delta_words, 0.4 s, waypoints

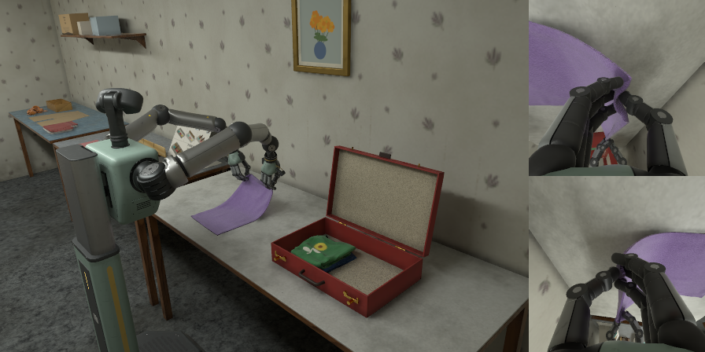R -11 799 1923, -2 97 26, -75 16 -65, 0, tips 0 -5 143, 23 2 145, 0 13 149, -23 1 145. L -149 811 2075, 31 94 -9, 70 -16 70, 3, tips 0 12 144, 23 0 145, 0 -9 148, -23 -2 145. Base. Camera 949, -2 36 93, 100 6 0

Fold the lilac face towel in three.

R right 12 down 14 away 9 tipaway 1 tipright 1 close 1t500506498i500501500m500489495r500500500 L right 12 down 14 away 10 tipaway 1 tipright 1 close 3t500493497i500500500m500510496r500502499
